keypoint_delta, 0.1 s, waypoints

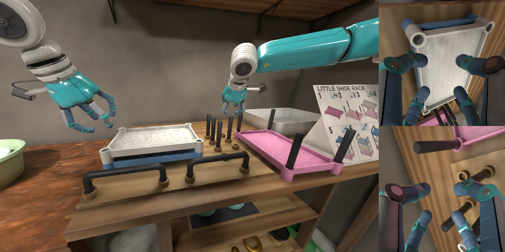R 178 109 530, 12 75 65, -78 48 -41, 42, tips 0 -27 123, 28 0 123, 0 28 123, -28 0 123. L -237 100 325, 9 87 49, -85 -18 49, 50, tips 0 32 123, 32 0 123, 0 -32 123, -32 0 123. Base. Head -21 20. Camera 280, 0 34 94, 100 0 0

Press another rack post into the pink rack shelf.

R501505500494502498502497502t500505500i496500500m500496500r505500500 L500500501498499501505501495t500501500i501500500m500499500r499500500 B500500499 E500500
